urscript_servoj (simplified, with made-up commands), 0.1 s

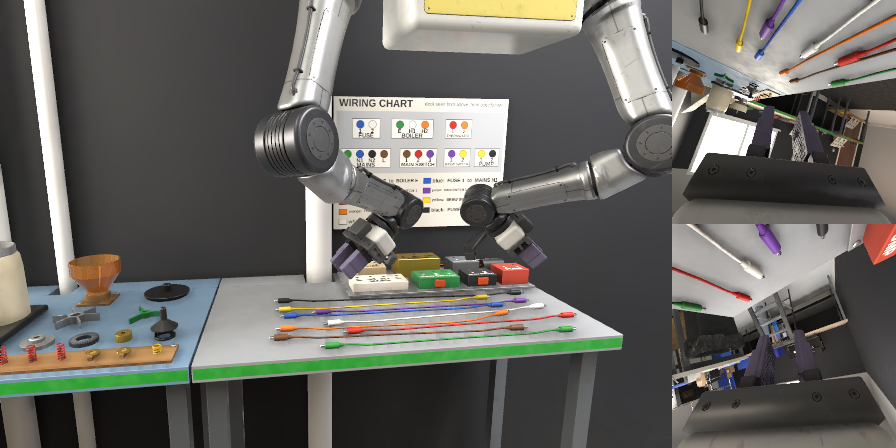R joints -26 15 -45 101 -34 -114 -19, 72 -207 121, -13 -74 -66, 93 -33 17, 26. L joints -27 18 -45 103 -29 -115 -15, 58 227 121, -18 73 -66, -91 -38 -17, 26. Torso joints 664. Base. Camera -770 379 368, 97 -16 -19, -16 -99 0
right: servoj([-0.4549, 0.2544, -0.7767, 1.7609, -0.5955, -1.9978, -0.3393])
right: rq_move(185)
left: servoj([-0.4652, 0.3193, -0.7781, 1.7929, -0.5029, -2.0120, -0.2659])
left: rq_move(185)
set_torso([0.664])
set_base([0.000, 0.000, 0.0000])

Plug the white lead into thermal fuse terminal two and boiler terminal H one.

right: servoj([-0.4659, 0.2067, -0.7642, 1.6384, -0.7277, -1.9534, -0.4636])
left: servoj([-0.4561, 0.2892, -0.7991, 1.6721, -0.5981, -1.9904, -0.3616])
set_base([0.000, 0.000, -0.0002])
